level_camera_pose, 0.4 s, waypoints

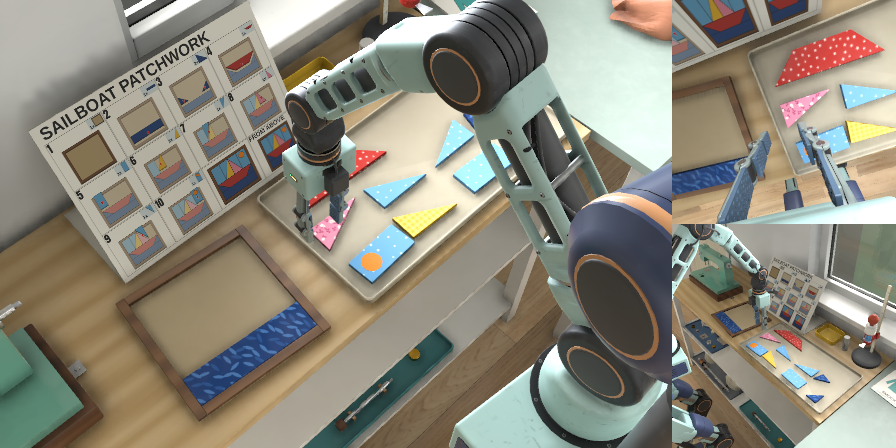R -34 1086 739, -1 100 -1, 78 1 62, 49. Base. Camera 1177, -1 83 56, 100 1 0
R492771435499600499578501562049 B500500500

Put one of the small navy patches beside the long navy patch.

R519772463500600499596501527049
